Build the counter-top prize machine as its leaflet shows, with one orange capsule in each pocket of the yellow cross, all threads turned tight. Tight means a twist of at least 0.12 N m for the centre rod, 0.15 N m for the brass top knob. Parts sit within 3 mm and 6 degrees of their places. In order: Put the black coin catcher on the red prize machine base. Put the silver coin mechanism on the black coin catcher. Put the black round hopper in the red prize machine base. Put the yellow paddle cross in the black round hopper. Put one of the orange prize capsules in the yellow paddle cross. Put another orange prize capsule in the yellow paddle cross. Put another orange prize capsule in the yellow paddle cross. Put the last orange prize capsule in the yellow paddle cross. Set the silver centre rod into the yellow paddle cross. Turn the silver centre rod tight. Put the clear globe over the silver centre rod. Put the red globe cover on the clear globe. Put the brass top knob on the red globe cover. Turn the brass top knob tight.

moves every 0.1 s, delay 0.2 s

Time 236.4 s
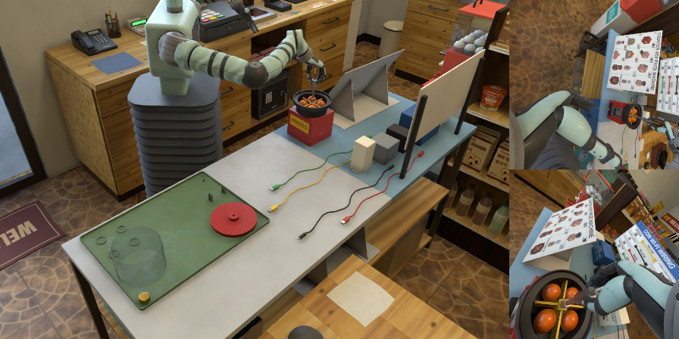C538 R566701653499600500600501495013t513527604i520552605m505552604e505662588 L502675748534508406461411478080t513510603i518411604m503410605e409669806

R499498498500547500500
R499497498500537500500
R499497498500524500500
R499498498499511500500
hold
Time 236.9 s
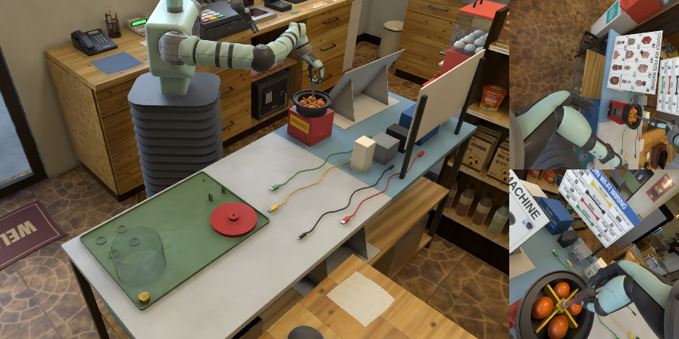C538 R566701653500600500570501429013t513526604i520552605m505552604e510655605 L502675748534508406461411478080t513510603i518411604m503410605e409669806

hold
hold
R499499499500500500500
hold
hold
R499498498
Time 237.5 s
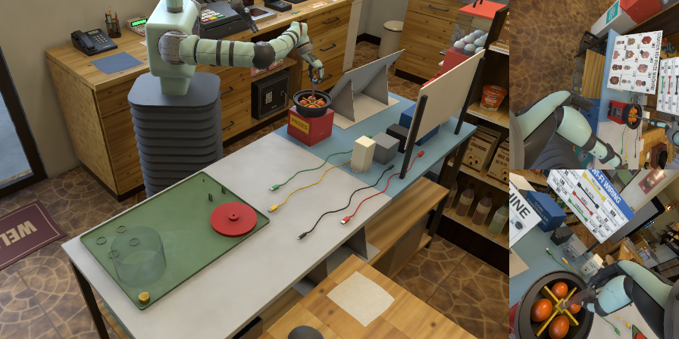C538 R566701653500600499568499427013t513526604i520552605m505551604e510655606 L502675748534508406461411478080t513510603i518411604m503410605e409669806

R499499499
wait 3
Rt502513496m500496499
R499498498500497500500t501506499i500498500m500498500
R499497498501493500500t500499500i500501500m500500499
R499498498501485500500m500501500
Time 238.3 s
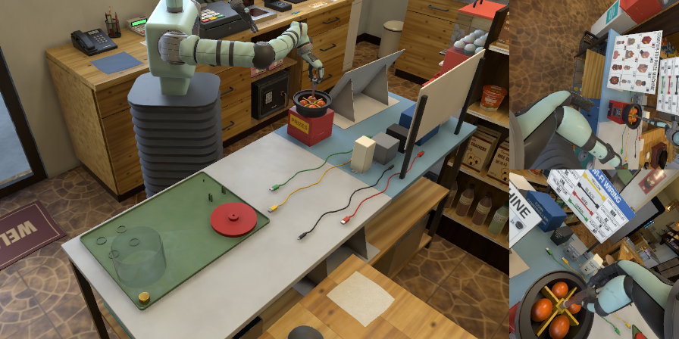C538 R566701653500600499570500428014t513526604i520552605m505552605e510655606 L502675748534508406461411478080t513510603i518411604m503410605e409669806

R499498498501475500500t500499500i500502500m500502500
R498498498501464500500
R498499498500456500500i500501500
R499499499500452500500
R499499499501451500500
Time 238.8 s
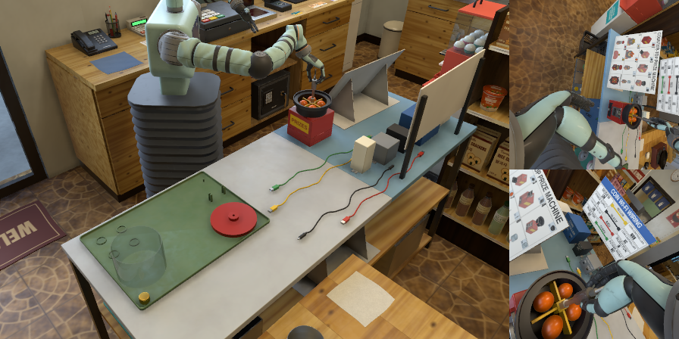C538 R566701652499600500597501475018t513524605i520554605m505554605e506661592 L502675748534508406461411478080t513510603i518411604m503410605e409669806

R499499499501450500500
R499498499501450500500
R499498499501451500500i500499500
R499499499501451500500
R499499499501451500500
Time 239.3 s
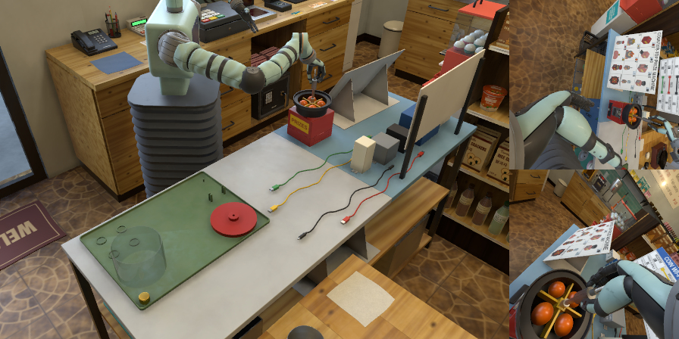C538 R566701652499600498577501564018t513524604i520555605m505554605e501667582 L502675748534508406461411478080t513510603i518411604m503410605e409669806

R499498499501451500500
R499498499501451500500
R499499500501454500500t500503500i499500500m501501501
R499498500501465500500t500505500
R498498500500477500500t500505500i500501500
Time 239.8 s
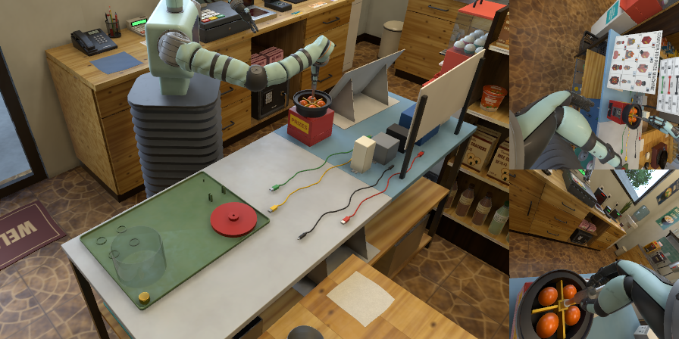C538 R566701652500600500496500600017t513525604i520555605m505554605e506668596 L502675748534508406461411478080t513510603i518411604m503410605e409669806

R498498499499491500500t500504499i500498500m500498499
R498498499499504500500t500509497i500496499m500495498
R499498499499516499500t501513495i499494498m500494497
R499499499499525499500
R499498499500536500500t501513496i499494499m499494499
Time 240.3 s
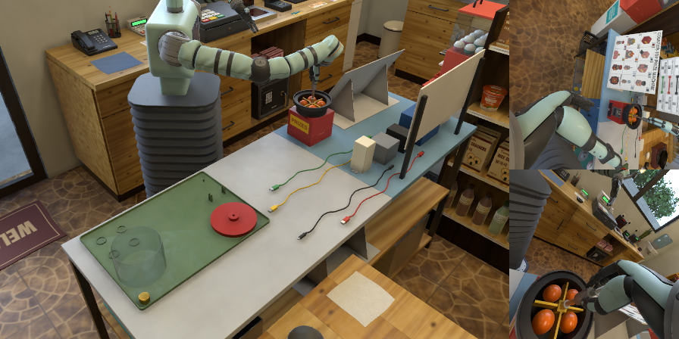C538 R566701652500600500487500599014t513527604i520553605m506553605e507667598 L502675748534508406461411478080t513510603i518411604m503410605e408669806

R499498499500545500500
R499498499500548500500
R499498499501548500500m500495498
R499499499501548499500e496493488
R499499499501549499500
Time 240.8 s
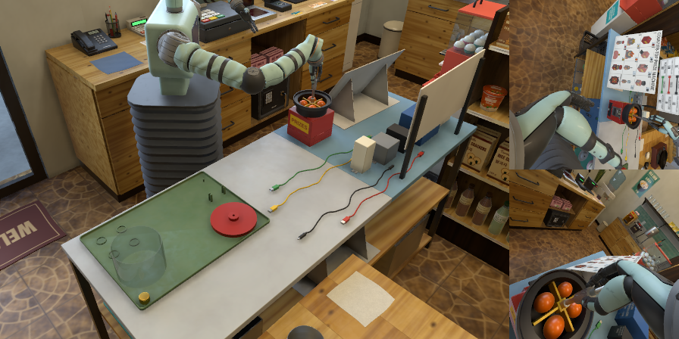C538 R566701652499600499564501577013t513527604i520553605m505553605e502667583 L501675748534508406461411478080t513510603i518411604m503410605e409669806

R499498499501549500500
R500498499500549500500
R500499499500549500500
R500498499500549500500
R500498498500549500500
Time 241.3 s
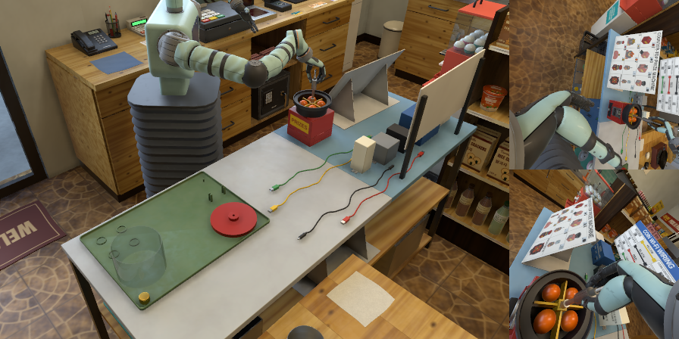C538 R566701653500600500600500495013t513527604i520553605m505552605e505661588 L501675748534508406461411478080t513510603i518411604m503410605e409669806

R500498498500547500500
R499498498499537500500
R499498498499523500500t501510497i499496499m500497499
Rt500503499i500499499m500499499
R499498497500497500500t500499500i500501500m500501500
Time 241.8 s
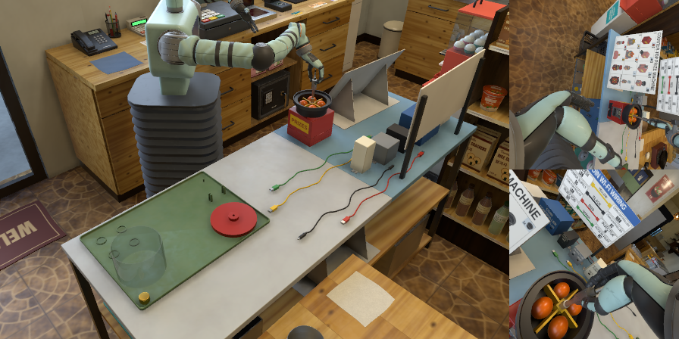C538 R566701653500600500571500430013t513526605i520552605m505552605e510654605 L502675748534508406461411478080t513510603i518411604m503410605e409669806

R499498498500485500500i500502500m500501500
R499498499500475501500t500499500i500502500m500502500
R498499499501464501500t500499499i500503500m500503500
R498500499501455501500i500502500m500502500
R499499498501451500500t500499500
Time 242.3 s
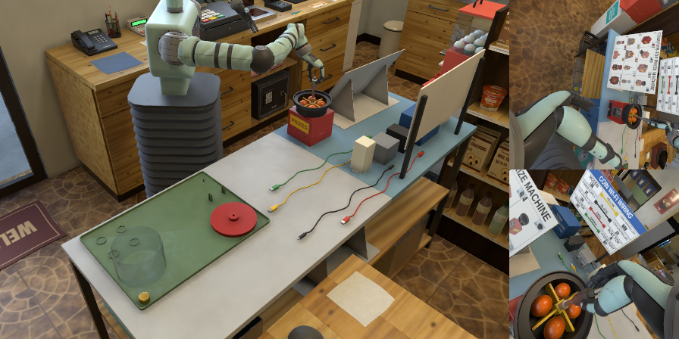C538 R566701652500600500591500458019t513523605i520555605m505554605e508658596 L502675748534508406461411478080t513510603i518411604m503410605e409669806

R499499498501450500500
R499499499501450500500
R499499500501450500500m500501500
R499498499501451500500
R499498499501451500500
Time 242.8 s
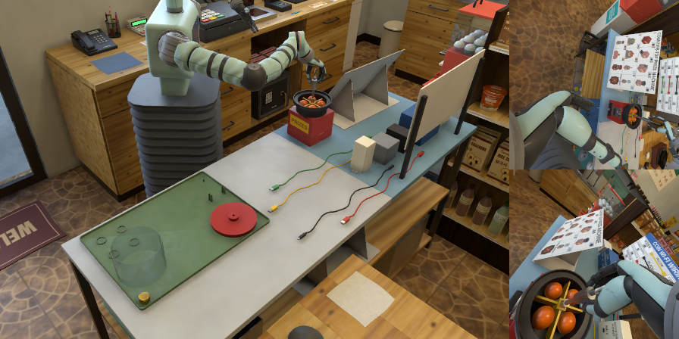C538 R566701652499600499588501548021t513522605i520556605m505556605e502666582 L502675748534508406461411478080t513510603i518411604m503410605e409669806

R500498499501450500500
R500498499502451500500
R499498500502451500500
R499498500501453500500t500503500i500498500m500498500
R498498500500464500500t500506500i500496500m500496500
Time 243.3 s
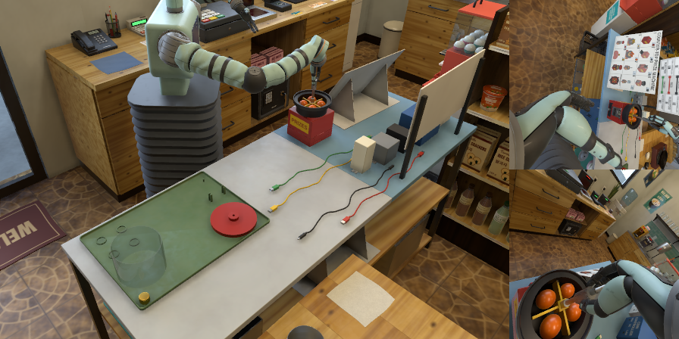C538 R566701652500600500513500599021t513522605i520556605m505556605e505668591 L502675748534508406461411478080t513510603i518411604m503410605e409669806

R498498500500478500500i500496500
R498498499500492500500t500505500i500495500m500496500
R499498499499504500500t500503499i500499500m501500500
R499499498499515500500t500509497i499498499m500498499
R499499499500525500500t501514495i499496498m500495498
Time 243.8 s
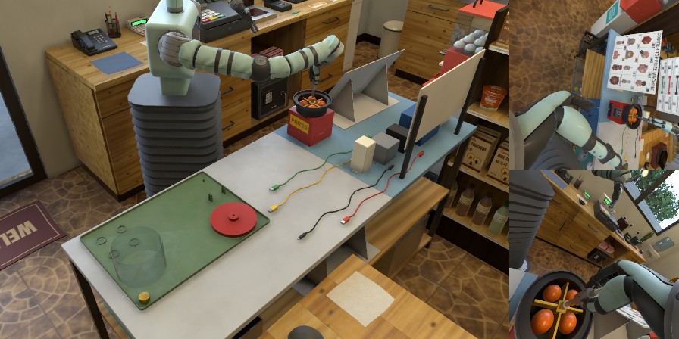C538 R566701652500600500480500598015t513525605i520552606m505553605e508665601 L502675748534508406461411478080t513510603i518411604m503410605e409669806

R499499499500536500500t502515495i499494498m499494497
R499498499500545499500m500493497
R499498499500548499500
R499498499501548500500m500494498
R499498499501548500500i498493498
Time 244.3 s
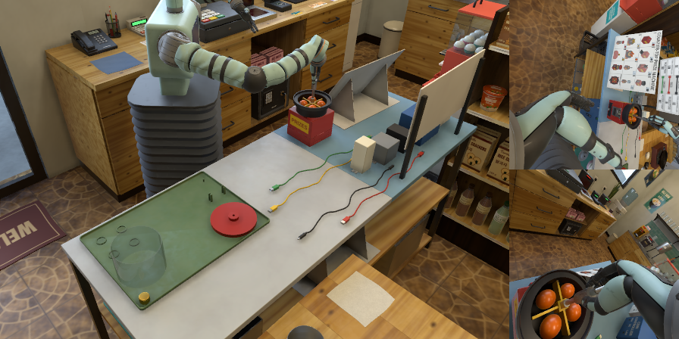C538 R566701652500600499548501587013t513527604i520553605m505553605e502667584 L501675748534508406461411478080t513510603i518411604m503410605e409669806

R499498499501549500500e501490499
R499498499500549499500
R500498499500549499500
R500498499500549500500
R500498499500549500500
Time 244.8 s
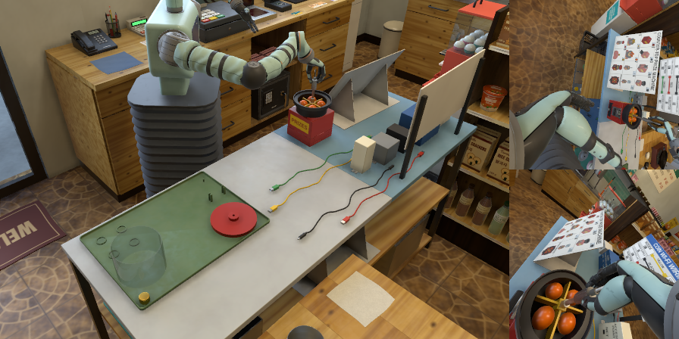C538 R566701652500600500599500514013t513527604i520552605m505552605e504661585 L502675748534508406461411478080t513510603i518411604m503410605e409669806

R500498499500550500500
R499498498500547500500
R499498498499536500500
R499498498499524500500
R499498498500512500500
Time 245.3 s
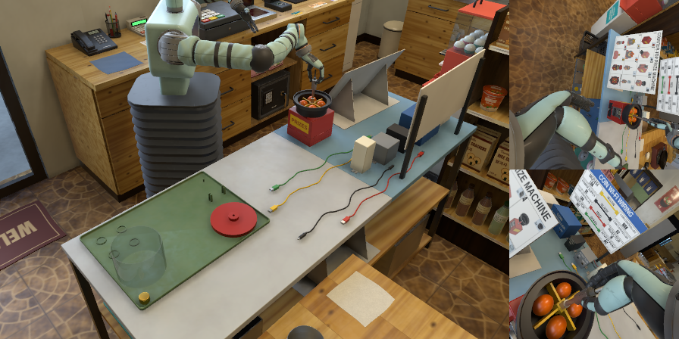C538 R566701653500600500576500435013t512526604i520552605m505552605e509654603 L502675748534508406461411478080t513510603i518411604m503410605e409669806

hold
hold
hold
hold
hold
hold
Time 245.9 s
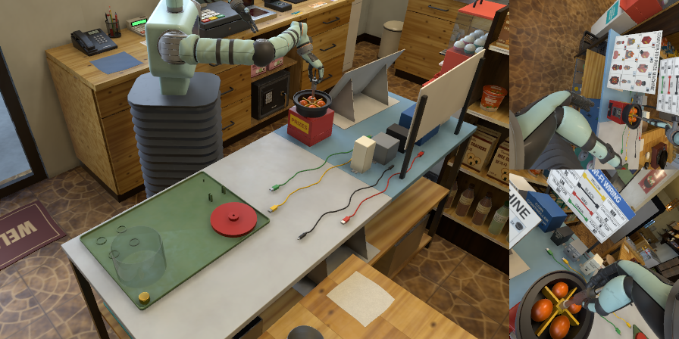C538 R566701653500600500568500427013t511526604i520552605m505552605e510652606 L502675748534508406461411478080t513510603i518411604m503410605e409669806

Rt505515495i499495498
Rt504512497i499496499m500495498
Rt502505499i500498499m500498499
R499498498500498500500t499500500i500501500m500501500
R499498498500495500500t500499500
R499498498500492500500t500499500i500502500m500502500
R498499498500485500500t500499499i500502500m500503500
R498499499501477500500t500498499i500503500m500503500
R499499499501464501500
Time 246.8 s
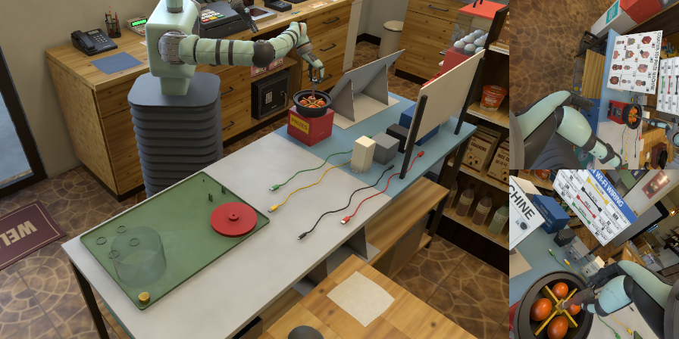C538 R566701652500600500576500434018t511523605i520553605m506554605e509654602 L502675748534508406461411478080t513510603i518411604m503410605e409669806

R499499499500453501500t500498500
R499499499501447500500t501499500i500501500
R499499499501446500500
R499498499501445499500
R499498499501446500500
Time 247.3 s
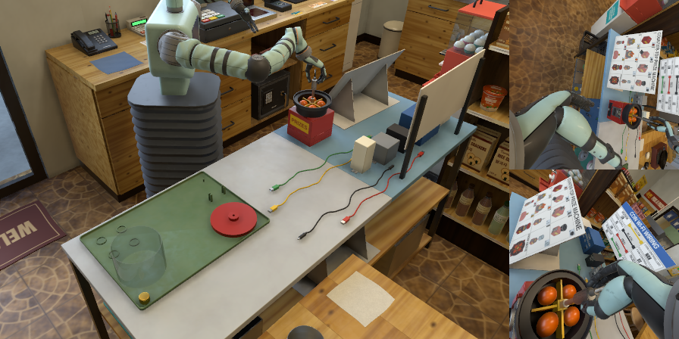C538 R566701652499600499600501509023t512521604i520556605m506556605e503662585 L502675748534508406461411478080t513510603i518411604m503410605e409669806

R499498499502458500500m500501500
R499498499502473500500
R499499500501486500500
R499499500
hold
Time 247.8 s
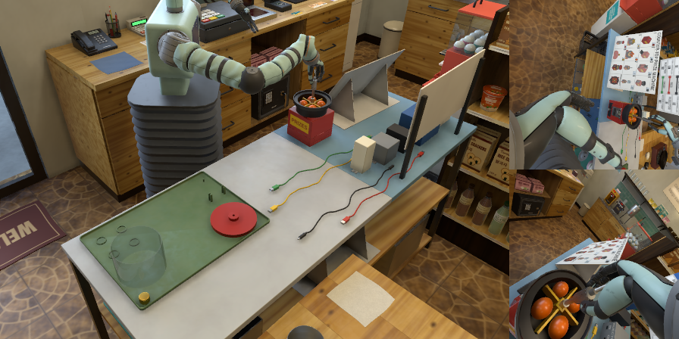C538 R566701652500600500566500575023t512521604i520557605m506557605e501667582 L502675748534508406461411478080t513510603i518411604m503410605e409669806

hold
hold
Rt501503500i500497500m500496500
Rt501504500i500496500
R498499500i500496500m500495500
Rt500503500i500496500m500495500
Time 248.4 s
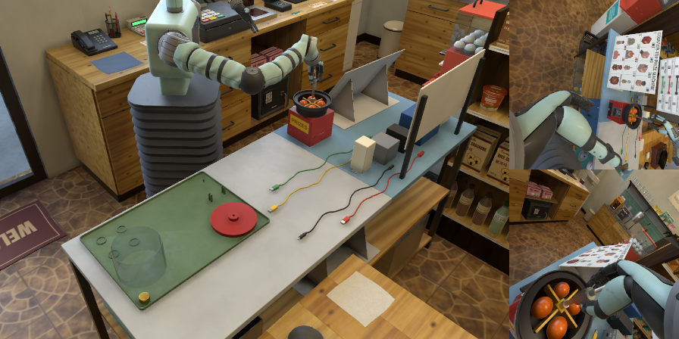C538 R566701652500600500565500576019t513523604i520554605m506555605e501667582 L502675748534508406461411478080t513510603i518411604m503410605e409669806

R499499499500504500500t500498500i500495500m500498500
R499499499500509500500t501504499i500498499m500498499
R498499499500515500500t502517494i499493497m499492496
R498498498500521500500t503524491i498491496m499490495
R499498498500524500500t503521492m499490495
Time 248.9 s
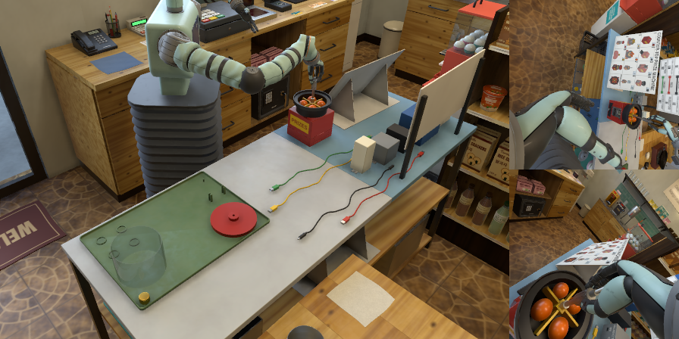C538 R566701653500600500575501567014t512525604i520551605m505552605e501666581 L502675748534508406461411478080t513510603i518411604m503410605e409669806

R499498499500525499500i498491497m500489495
R499498499500525499500
R500498498500525500500
R499498498500525500500t507523491i498490496m499487494
R499498498500525500500t508526489i497489496m498485493
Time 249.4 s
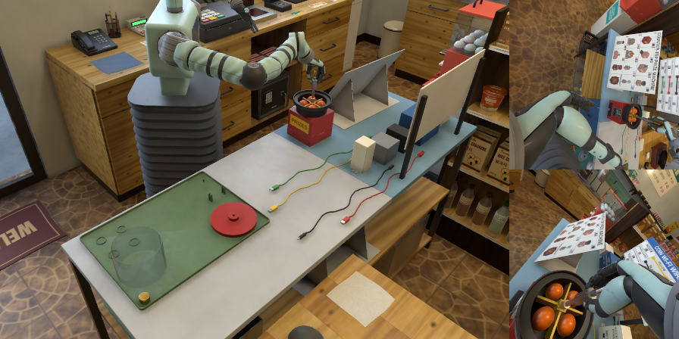C538 R566701653500600500597500526012t509527603i520550604m506552605e503662584 L502675748534508406461411478080t513510603i518411604m503410605e409669806

R499498498500525500500t510529487i497487495m498483492
R499498498500523500500m499484492
R499498498500514500500t511528486i497487494
R499498498500505500500t512528486
hold
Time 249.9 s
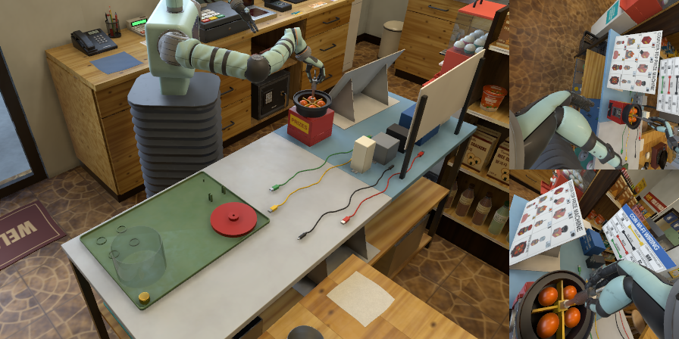C538 R566701653500600500599500486009t507528603i521549605m503551605e506659590 L502675748534508406461411478080t513510603i518411604m503410605e409669806

hold
R499499498
Rt514528486i496486494
hold
hold
R499498498500499500500t509518494i498491497m501491496
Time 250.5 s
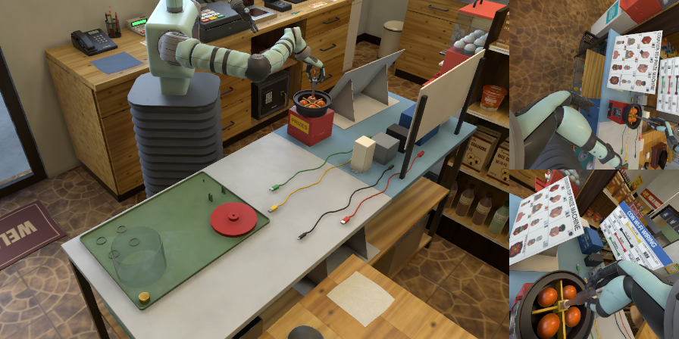C538 R566701653500600500599500486009t507528603i521550605m503551605e506659590 L501675748534508406461411478080t513510603i518411604m503410605e409669806

R499498498500498500500t501503499i500498499m500498499
R500498498501495500500t500499500i500501500m500501500
R499498498501491500500t500499500m500502500
R498498499500483501500t500499500i500502500m500503500
R499499499500476501500t500499500i500502500m500503500
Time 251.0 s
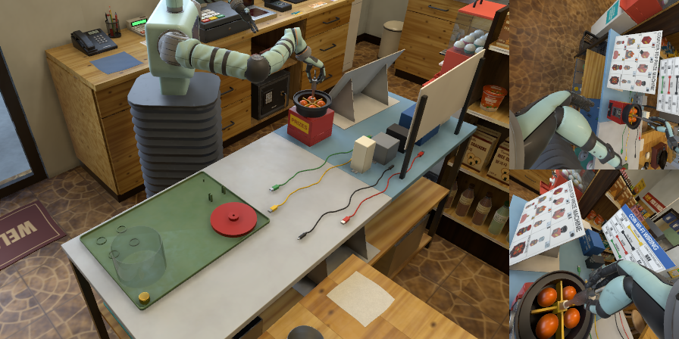C538 R566701653501600500600500493014t507525603i521552605m503552605e505660588 L502675748534508406461411478080t513510603i518411604m503410605e409669806

R499499499500469500500t500497499i500503499m499503500
R499498499501464500500
R499499499501463500500t501497500i500502500m500501500
R499499499501464500500t503498501i499502501m502501500
R499498499501471500500t504499501
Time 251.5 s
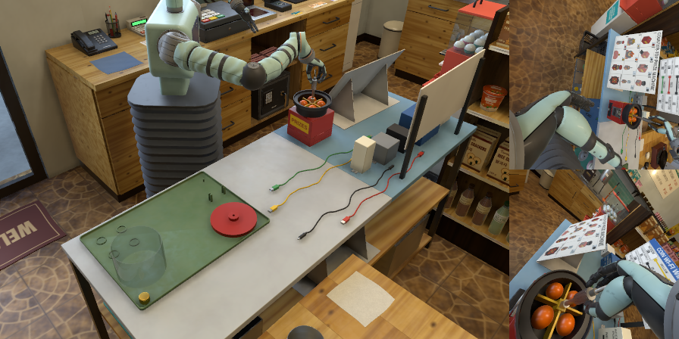C538 R566701653500600499586501550020t507523603i521555604m502556605e502664582 L502675748534508406461411478080t513510603i518411604m503410605e409669806

R499498499501479500500t504500501m502501500
R499499499500489500500
R498498500500496499500
hold
R499499499t501500500m501500500
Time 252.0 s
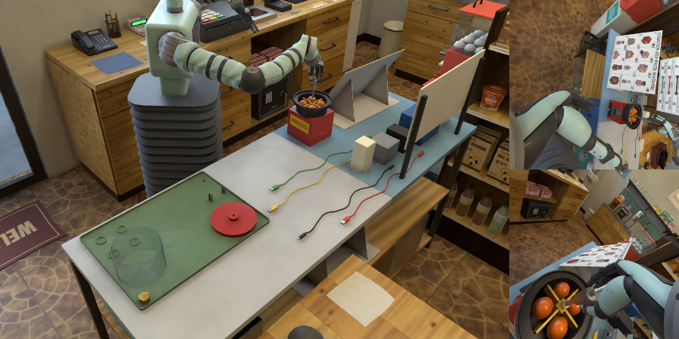C538 R566701653500600500565500576023t512522604i520557605m505557605e501666582 L502675748534508406461411478080t513510603i518411604m503410605e409669806

hold
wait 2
R499498498500500501500t500504500i500495500m500496500
hold
Rt500504500i500495500m500496500
R499499499500501500500t500501500m500496500
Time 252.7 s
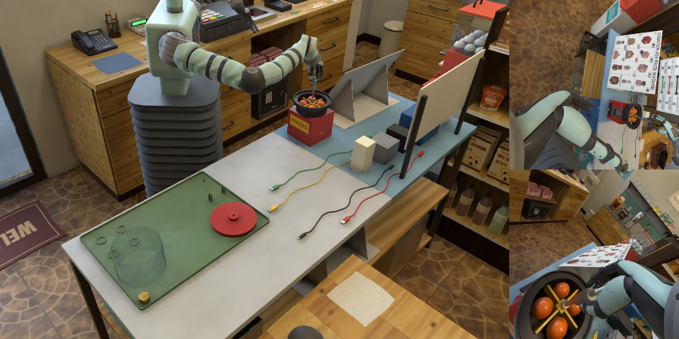C538 R566701652499600500565500576019t513523604i520554605m506555605e501666582 L502675748534508406461411478080t513510603i518411604m503410605e409669806

R499499499500504500500t500499500i499499500m499500500
R499499499500509500500t501512497i498494498m499495498
R499499498500516500500t503524491i498488496m499490495
R498498498500523500500t504532485i497484493m499486493
R499498499500526500500
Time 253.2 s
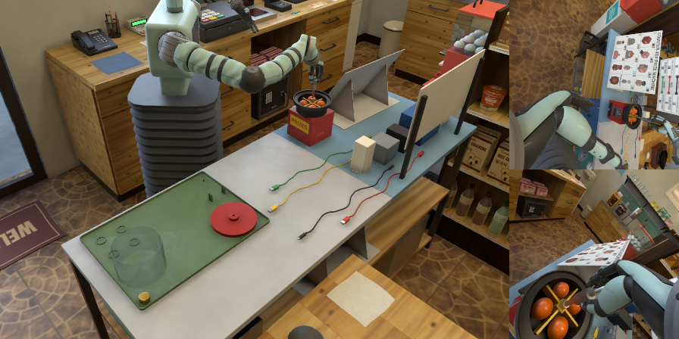C538 R566701653499600500572501569014t512526604i520552605m505552605e501665581 L502675748534508406461411478080t513510603i518411604m503410605e409669806

R500498499500526499500i497483493m500485493
R500498498500526499500t508529486
R500498498500526500500t510529486
R500498498500526500500t510523491i496489496m500488495
R499498498500525500500t511523490
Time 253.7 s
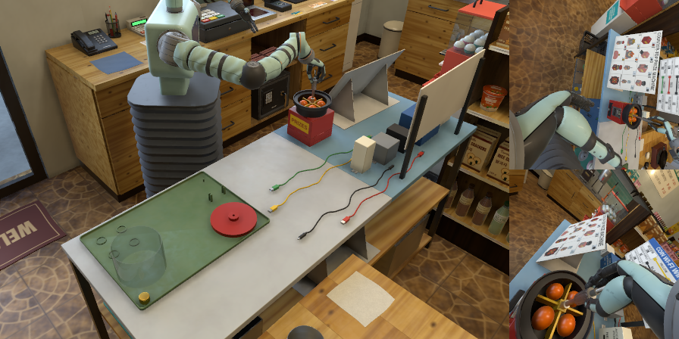C538 R566701653500600500596500527009t507528603i522549605m504551605e503661584 L501675748534508406461411478080t513510603i518411604m503410605e409669806

R499498498500516500500t513526488i496488495m500487493
Rt514529486i496484493m500487493
Rt515529486
hold
Rt512523491i497487495m500490495
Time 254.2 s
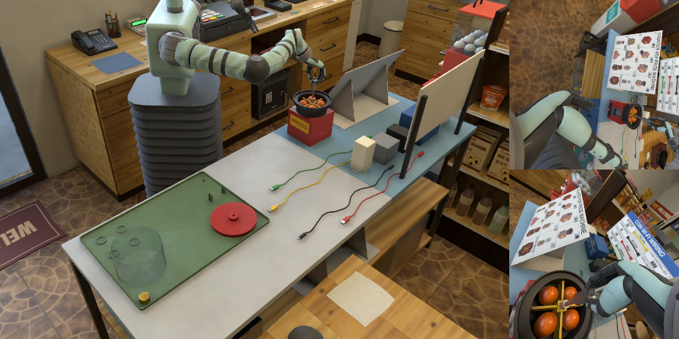C538 R566701652500600501600500499009t506529603i521550605m505550604e505659587 L502675748534508406461411478080t513510603i518411604m503410605e409669806

Rt504508498i499495499m500497499
Rt499500500i501500500m500501500
Rt499499499i500500499m500502500
Rt500498499i500501499m500503500
Rt501498500i500502500m500503500
Rt502494501i500505500m500506500
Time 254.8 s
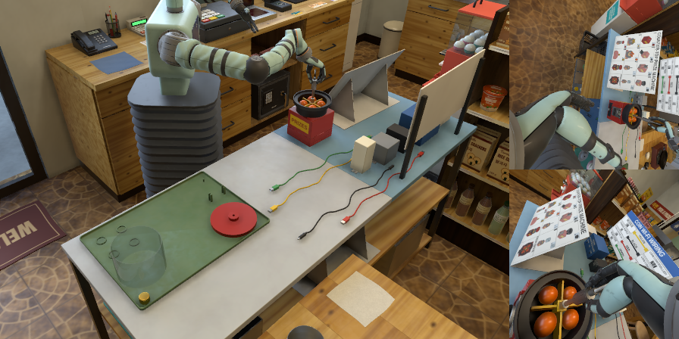C538 R566701652500600500600500499013t505527603i521552605m505551605e505659587 L502675748534508406461411478080t513510603i518411604m503410605e409669806

Rt505493501i499506500m500506500
Rt505495501i499504500
Rt505498501m500502501
hold
hold
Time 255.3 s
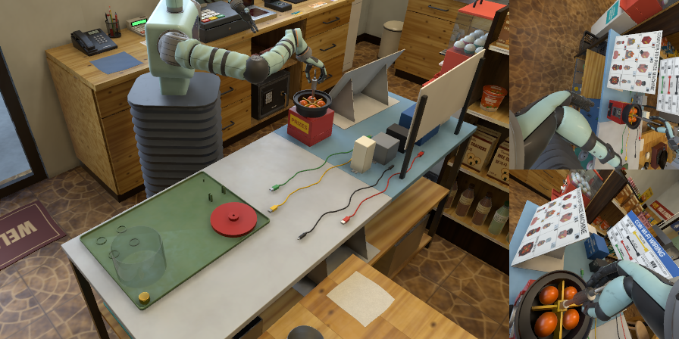C538 R566701652500600500600500499026t510520604i520558605m505558605e505659587 L502675748534508406461411478080t513510603i518411604m503410605e409669806

R499492499
R499484499
R499472499
R499463498
R498466487502501496500t501500500
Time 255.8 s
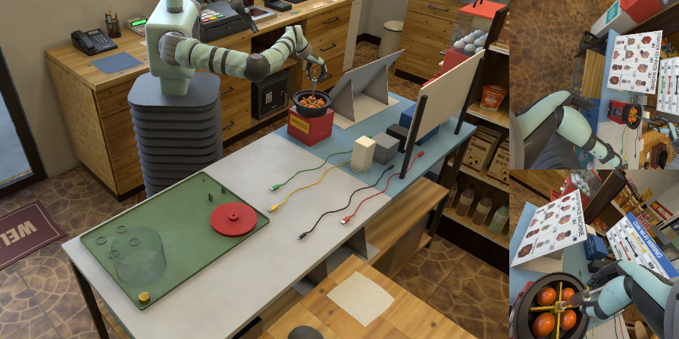C538 R566694652500600500600500499026t512520604i520558605m505559606e505656587 L502675748534508406461411478080t513510603i518411604m503410605e409669806

R498474474505502492500
R498487459507503489500
R497498449509503486500
R496503444510503485500
R495504444509504485500
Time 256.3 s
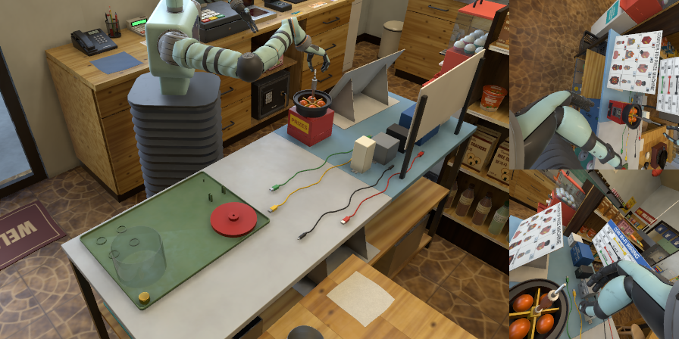C538 R566684637517598510599484494026t513520604i520558605m505559606e495654570 L502675748534508406461411478080t513510603i518411604m503410605e409669806

R494504444509505485500
R493505445509505485500t500498500i500503500m500503500
R492505445508505486500t500492500i500509500m500508500
R490506445506506486500t500492500m500508500
R489507445506507487500
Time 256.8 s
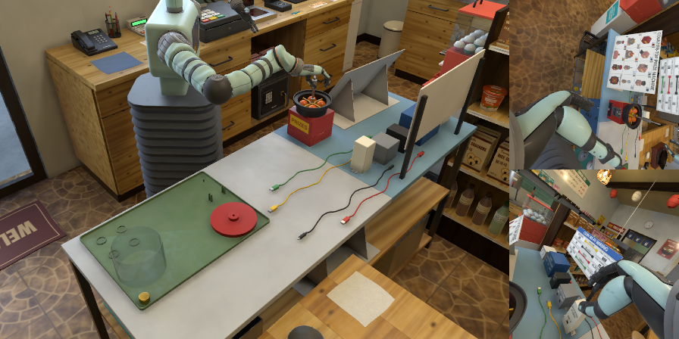C538 R564686606544587523589459481032t513517604i520562605m505562606e470660548 L501675748534508406461411478080t513510603i518411604m503410605e409669806

R487506446505507487500t500497500
R486507447504507488500e460501488
R484508447503508488500e462503491
R482508448502509489500
R481508449501510490500
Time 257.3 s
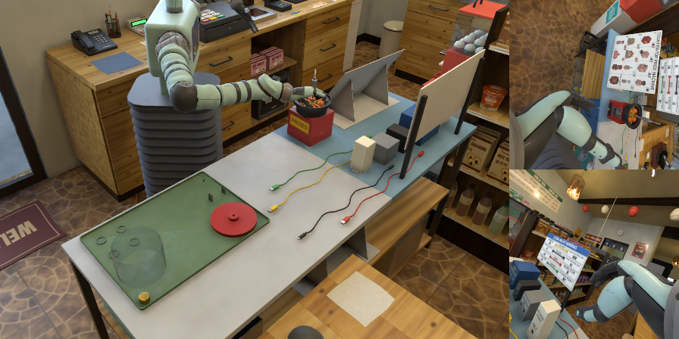C538 R558689577566571523574442466044t513511604i520567605m505567606e447660540 L501674748534508406461411478080t513510603i518411604m503410605e409669806

R479508450499512491500
R477509451498513492500e470517500
R474509452497515493500e470515501
R472509454496516495500e472516503
R470510456495517497500e472512503
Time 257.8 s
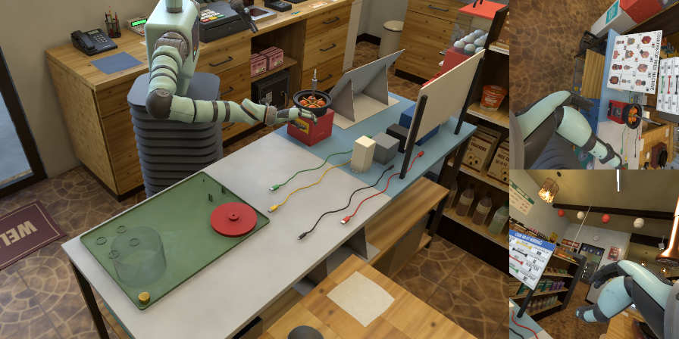C538 R547694550579560506556431454044t513511604i520567605m505567606e430667539 L501674748534508406461411478080t513510603i518411604m503410605e409669806

R467510457495518498500e475510504
R465510460495519500500e476507504
R465510463495520502500e479505504
R464511465496520503500e479507505
R462510467498520503500e480505505
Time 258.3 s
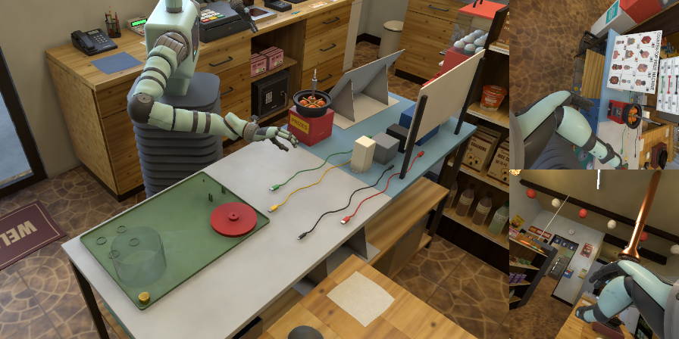C538 R529699527577558475539426445044t513511604i520567605m505567606e416670541 L501674748534508406461411478080t513510603i518411604m503410605e409669806

R459510468499520504500
R458510469500520504500
R456510471501520504500e479507508
R454510473502520504500e478506509
R453510475503520504500e480508510
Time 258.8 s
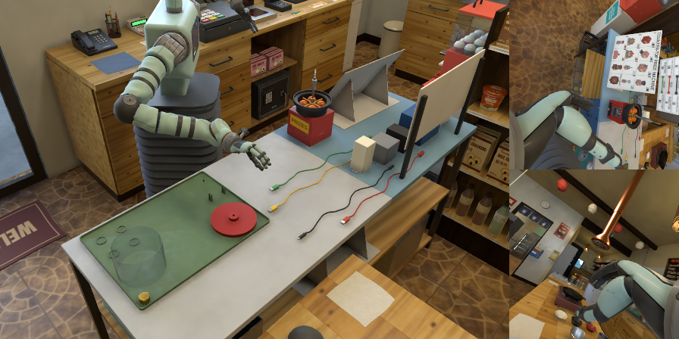C538 R507705509560563450523427435044t513511604i520567605m505567606e404673544 L501674748534508406461411478080t513510603i518411604m503410605e409669806

R452511476503520503500e480509511
R451511478503520503500e480510512
R451510480503520503500e481509512
R451510481503520504500e483510512
R451511482503520504500e485512513
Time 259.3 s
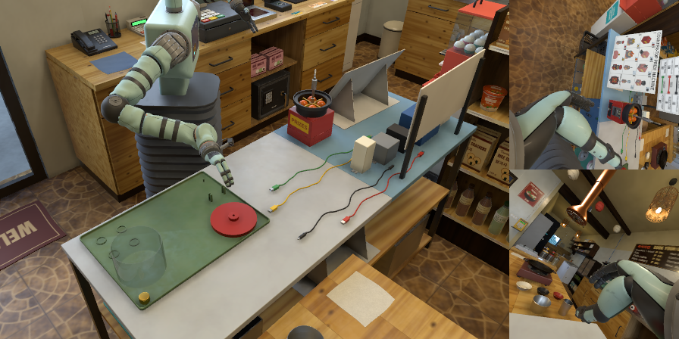C538 R480710496536569437502432427044t513511604i520567605m505567606e393676550 L501674748534508406461411478080t513510603i518411604m503410605e409669806

R452511484502520505500e487513513
R453510486501520505500e490514512
R455512488501520506500e493514510
R456512489501519507500e495514510
R458511490501519507500e497515510
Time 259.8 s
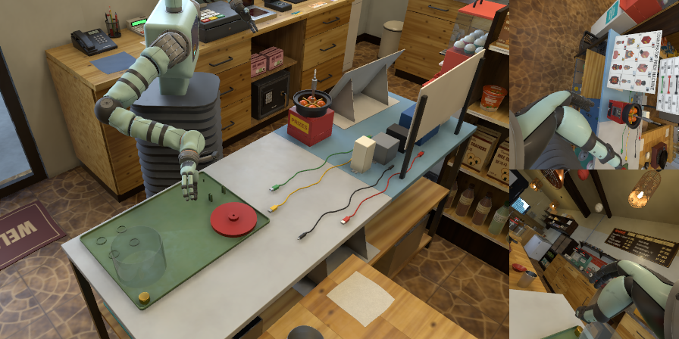C538 R454716487507573432482434427044t513511604i520567605m505567606e386682556 L501674748534508406461411478080t513510603i518411604m503410605e409669806

R459512491501519508500e500516508
R461515493501518509500e502516507
R466516494500516508500e504516506
R475515496500512506500
R485513498501508505500
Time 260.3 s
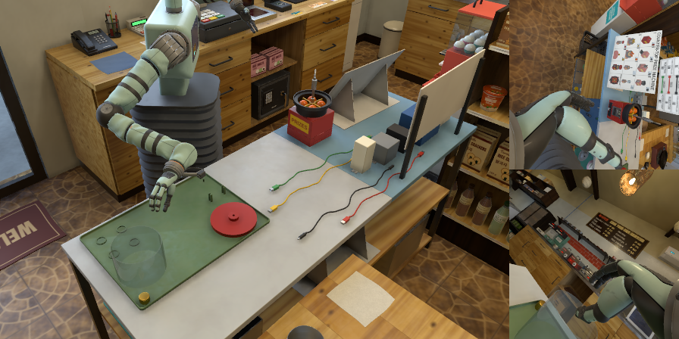C538 R432723482475572435469430435044t513511604i520567605m505567606e386689560 L501674748534508406461411478080t513510603i518411604m503410605e409669806

R493507499
hold
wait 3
R501499501
R502499501
R502499501
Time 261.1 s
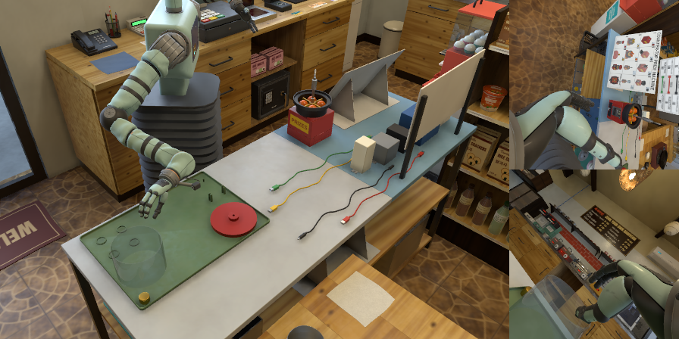C538 R427727482468571437468430437044t513511604i520567605m505567606e387692561 L501674748534508406461411478080t513510603i518411604m503410605e409669806

hold
hold
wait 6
R501506500499501500500
R500514499
R500521498
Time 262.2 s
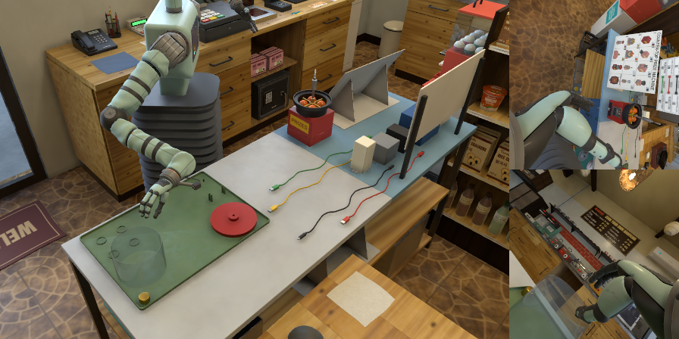C538 R427727482468571437467429437044t513511604i520567605m505567606e388693561 L501674748534508406461411478080t513510603i518411604m503410605e409669806

R500524498e508506499
R500524499e508506499
R500520499e507506500
R500514500
R500508500
